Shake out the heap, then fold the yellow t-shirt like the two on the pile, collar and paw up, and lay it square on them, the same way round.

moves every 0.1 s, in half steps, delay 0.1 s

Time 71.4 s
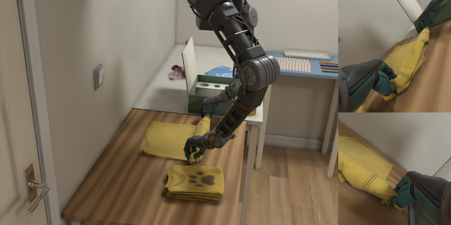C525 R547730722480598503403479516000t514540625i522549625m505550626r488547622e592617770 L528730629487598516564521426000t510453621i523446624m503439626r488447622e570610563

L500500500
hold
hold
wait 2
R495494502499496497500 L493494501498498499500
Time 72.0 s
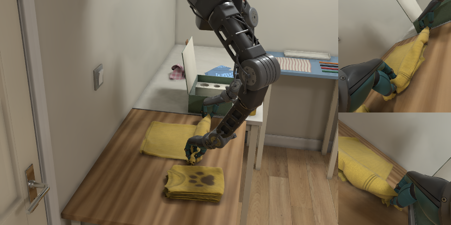C525 R547730721479598504403479516000t514540625i522549625m505550626r488547622e592617770 L528730629487598516564521426000t510453621i523446624m503439626r488447622e570610563

R486488504499492497500 L486488501497494498500
R475484509498488495500 L475486504497490498500
R467486509498484495500 L469486506496490495500
R461490508498488495500 L464492507496492495500
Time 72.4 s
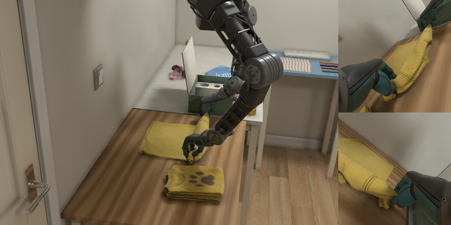C525 R543727722483598501402483508000t514540625i522549625m505550626r488547622e590615775 L524727630488598513568518429000t510453621i523446624m503439626r488447622e573609565

R457496508500496496500 L458496509
R457500508500500496500 L458500509497500498500
R457502508498500495500 L457500508495500497500
R461506508499500493500 L458504509494500494500
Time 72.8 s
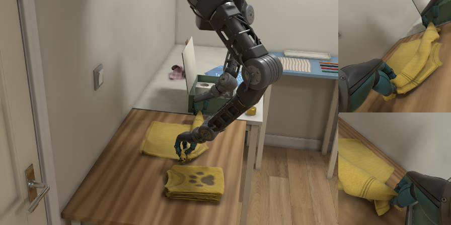C525 R535727724486599501401486506000t514540625i522549625m505550626r488547622e588615778 L516727631490599510569514429000t510453621i523446624m503439626r488447622e572611567

R462508506499500493500 L463510509494500494500
R468510505499500493500 L469512506496500495500
R477510504498500495500 L479510504496500495500
R489508503 L489506503
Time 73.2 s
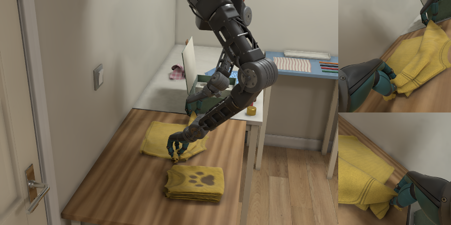C525 R529729725491600500401491506000t514540625i522549625m505550626r488547622e586617778 L510729632493600507570510429000t510453621i523446624m503439626r488447622e570614569

hold
hold
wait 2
Rt506539478i496477488
Rt504526487i498488494m499496496r499507501 Lt508484492i497509496m501507496r499495500
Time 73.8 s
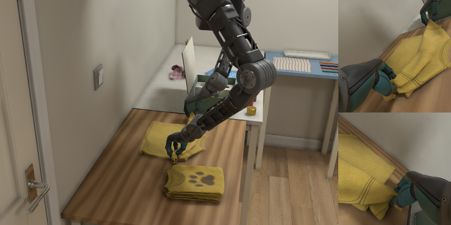C525 R528729725491600500401491506000t514540625i522549625m505550626r488547622e585617778 L509729633494600506570509429000t510453621i523446624m503439626r488447622e569615569

Rt501499498i499510501m499515501r499517501 Lt506510501i498492500m501494498r500488500
Rt500479500i499525501m499528502r499530501 Lt505528503i499480501m500486499r500476500
Rt500474500i497527499m500525500r500521500 Lt506532504i499477501m500485500r500481500
Rt500475500i498521498r501510499 Lt502526503
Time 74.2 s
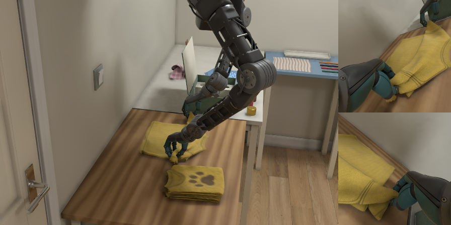C525 R528729725491600500401491506030t515526624i522569626m504573627r487573623e585617778 L509729632494600506570509429031t515474624i522429625m504427625r487427622e569615569

Rt500490500i499508499r501504498 Lt500510500i499493500r500496499
Rm500501499 Li500499500m500499500
Lt500499500i500501500
Rt500501500r500502500 Lt500499500
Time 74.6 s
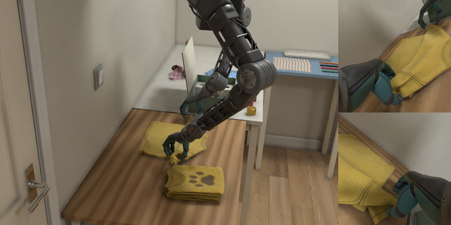C525 R528729725491600500401491506047t515516624i521578625m504577625r488576621e585617778 L509729632494600506570509429046t515484624i521422625m504423625r487423621e569615569

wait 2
R500482500501498498500 L500482500
R499462502502494497500 L500462500499500497500
R499444502501490494500e495466543 L500444500497500496500
R499438502501488494500e490464547 L499440502496500495500
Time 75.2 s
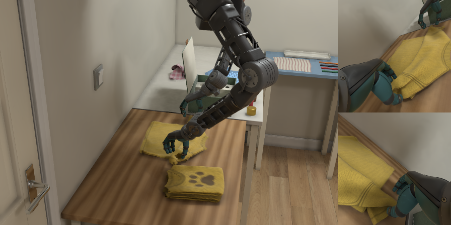C525 R528725725493600501400493504046t515517624i521577625m504577625r488578621e585614782 L509724632495600506570507429045t515483624i521423625m504423625r487423621e572612568

R500448496500484496500 L502448505497498498500
R505464487500482496500 L510464508497496498500
R512476470499480497500 L521476512497496498500
R516480454499480497500 L528480520497496496500
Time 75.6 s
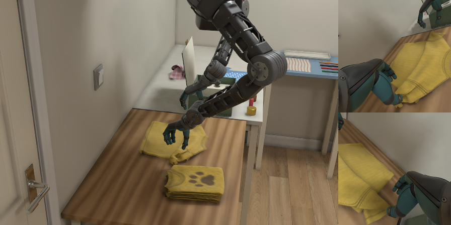C525 R529715723497600500400497493046t515517624i521577625m504577625r488578621e583609788 L511715634497600503571504430045t515483624i521423625m504423625r487423621e580607571

R523484437501480498500 L540484527499496497500
R527486426502480497500 L551486533498494499500
R535488412500480496500 L560488540497494498500
R536490406500480496500 L564492545
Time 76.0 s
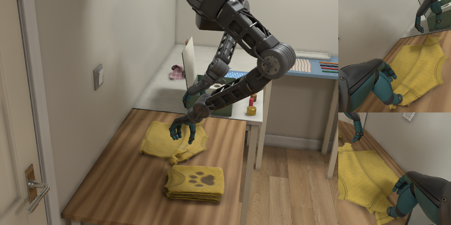C525 R534712710498600501402499478046t515517624i521577625m504577625r488578621e585612783 L519712639498600501574502432045t515483624i521423625m504423625r487423621e590602581

R533494415499484497500 L557496538498498499500
R526498432501488498500e505524466 L546498528498498499500
R516500463 L524498518
R502500488500498500500 L510500508
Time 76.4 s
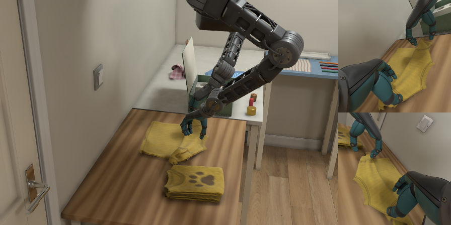C525 R540711695500600501405501468046t515517624i521577625m504577625r488578621e587617776 L530711646500600500575500434045t515483624i521423625m504423625r487423621e596598590

R498500499
hold
hold
R503512499 L502512501
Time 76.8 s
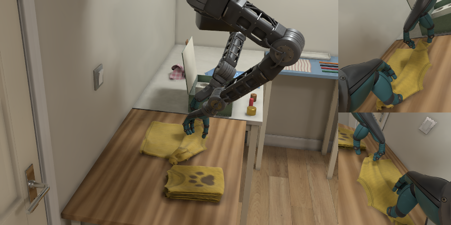C525 R540711694500600501405501468046t515517624i521577625m504577625r488578621e587617776 L531711646500600500575500434045t515483624i521423625m504423625r487423621e596598590

R505526498 L507526504
R509544496 L512544507501502498500
R510556494498500499500 L517556510
R514564492 L517564510500504500500
